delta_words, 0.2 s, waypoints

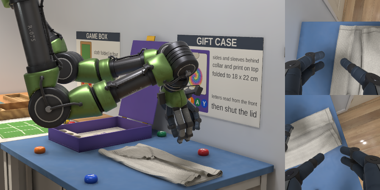R 104 308 1236, 16 98 11, 38 5 -92, 32, tips 0 -25 145, 12 24 147, -12 24 146. L 146 327 1375, 47 88 1, -70 38 -61, 32, tips 0 25 146, 12 -24 147, -12 -24 147. Base. Camera 454, 0 16 99, 100 0 0

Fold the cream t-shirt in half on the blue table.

R right 0 open 1t500500500i500500500m500500500 L right 12 up 4 near 7 tipnear 5 ccw 11 tipleft 5 open 1t500500500i500500500m500501500 B500500500
